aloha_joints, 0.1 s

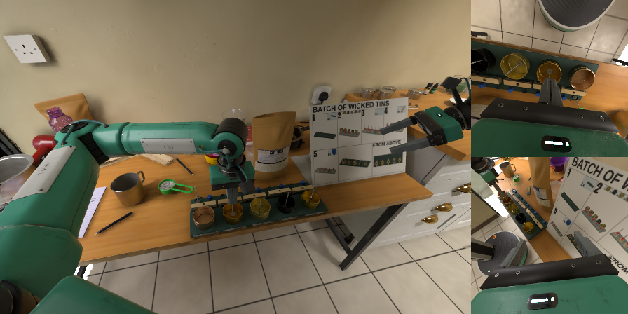R joints -61 135 54 72 164 -69 98, 697 -264 233, 3 77 -64, 100 -4 0, 100. L joints 87 42 -81 124 -88 97 -68, 455 139 98, 0 0 -100, -49 87 0, 1. Torso joints 464. Base. Head 18 38. Camera 137 26 518, 75 24 -62, 31 -95 0
[1.524, 0.728, -1.419, 2.164, -1.534, 1.687, -1.190, 0.01, -1.063, 2.350, 0.935, 1.255, 2.859, -1.211, 1.714, 0.91, 0.464, 0.000, 0.000, 0.000, 0.313, 0.662]

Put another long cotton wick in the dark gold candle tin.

[1.514, 0.724, -1.426, 2.160, -1.547, 1.680, -1.191, 0.00, -1.063, 2.350, 0.935, 1.255, 2.859, -1.211, 1.714, 0.91, 0.464, 0.000, 0.000, 0.000, 0.311, 0.663]
